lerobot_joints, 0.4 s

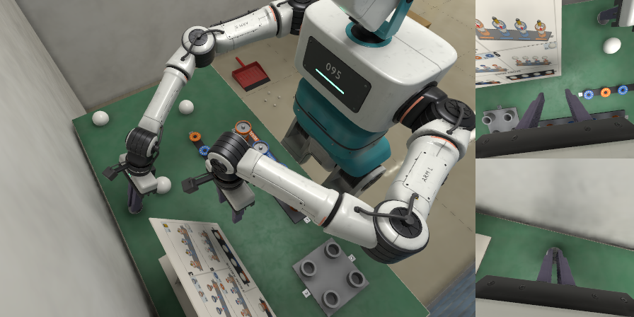R joints 87 12 -108 48 -92 55 -145, 704 -129 27, 38 4 -92, 10 -100 0, 11. L joints 95 22 -89 87 -86 93 -116, 490 80 148, 0 0 -100, 0 -100 0, 54. Torso joints 359. Base. Camera 639 329 848, -30 -44 -85, -84 54 1
{"right_j1.pos": 87.3, "right_j2.pos": 12.3, "right_j3.pos": -108.1, "right_j4.pos": 48.2, "right_j5.pos": -92.4, "right_j6.pos": 55.1, "right_j7.pos": -145.2, "right_grip.pos": 8, "left_j1.pos": 94.6, "left_j2.pos": 22.4, "left_j3.pos": -88.6, "left_j4.pos": 86.7, "left_j5.pos": -85.9, "left_j6.pos": 93.5, "left_j7.pos": -115.6, "left_grip.pos": 42, "t1.pos": 359.0, "forward.pos": 0.0, "left.pos": 0.0, "turn_left.pos": 0.0}

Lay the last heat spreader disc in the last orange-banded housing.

{"right_j1.pos": 96.1, "right_j2.pos": 19.1, "right_j3.pos": -109.6, "right_j4.pos": 64.4, "right_j5.pos": -91.9, "right_j6.pos": 58.8, "right_j7.pos": -139.0, "right_grip.pos": 0, "left_j1.pos": 94.7, "left_j2.pos": 22.4, "left_j3.pos": -88.6, "left_j4.pos": 86.7, "left_j5.pos": -85.8, "left_j6.pos": 93.6, "left_j7.pos": -115.5, "left_grip.pos": 42, "t1.pos": 357.8, "forward.pos": -0.1, "left.pos": 0.0, "turn_left.pos": 0.0}
